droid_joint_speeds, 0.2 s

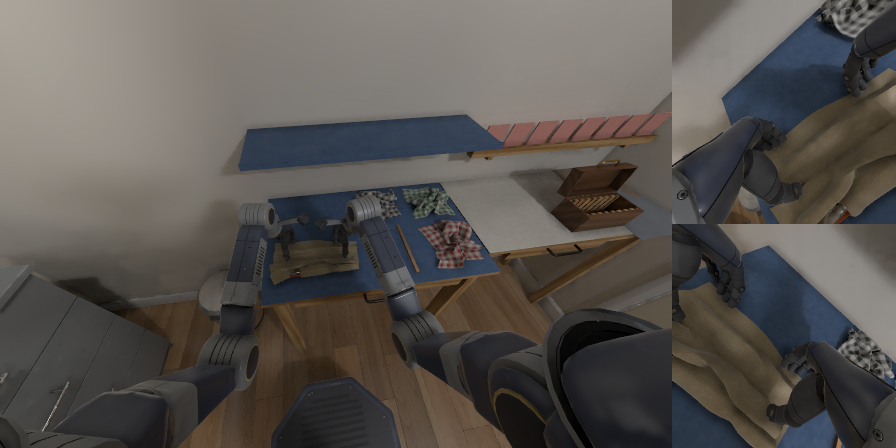R joints -6 30 -7 80 6 -86 7, 539 -93 826, -25 5 -97, 96 14 -24, 61, tips 15 11 124, 21 87 126, 4 87 126, -12 89 122, -28 93 108. L joints -13 33 1 74 2 -84 6, 558 78 826, -25 -5 -97, -96 14 24, 66, tips 15 -8 124, 21 -89 125, 4 -89 125, -13 -89 121, -27 -91 109. Torso joints 584. Base. Head -9 49. Camera 111 -12 1442, 65 -10 -75, -15 -99 0

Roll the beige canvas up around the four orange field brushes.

[0.01, 0.03, 0.00, -0.06, 0.01, 0.03, -0.02, 0.50, 0.000, -0.002, 0.001, 0.000, -0.030, 0.000, 0.000, -0.026, 0.000, 0.000, -0.037, -0.002, 0.000, -0.034, -0.002, 0.01, 0.03, 0.00, -0.07, 0.00, 0.04, -0.01, 0.49, 0.000, -0.010, 0.001, 0.000, 0.040, -0.001, 0.000, 0.036, 0.000, 0.000, 0.037, -0.002, -0.002, 0.043, -0.001, 0.000, 0.000, 0.000, 0.00, 0.00, 0.00]
